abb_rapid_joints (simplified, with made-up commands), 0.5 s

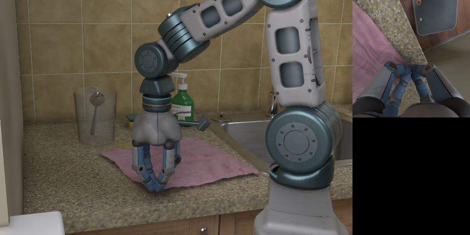R joints 104 -75 5 126 0 50 -64, 279 -308 944, 0 -1 -100, 83 56 0, 4, tips 0 -13 158, 10 0 159, 0 10 160, -13 0 159. Torso joints 593. Camera 263 616 1355, -2 -96 -28, -100 2 3
MoveAbsJ [104.4,-75.3,4.5,125.7,0.4,49.7,-63.6], v10, fine, tool0;
g_MoveTo 3.6;
Set_thumb [0.0,-12.6,158.3];
Set_index [9.9,0.0,159.1];
Set_middle [0.0,10.0,159.6];
Set_ring [-12.8,0.0,158.8];
Set_torso [592.5];

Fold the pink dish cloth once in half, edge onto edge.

MoveAbsJ [104.6,-72.6,1.9,121.7,0.6,56.3,-66.7], v80, fine, tool0;
g_MoveTo 0.0;
Set_thumb [0.0,-4.6,154.4];
Set_index [-3.6,0.0,151.5];
Set_middle [0.0,-4.5,151.8];
Set_ring [1.2,0.0,151.8];
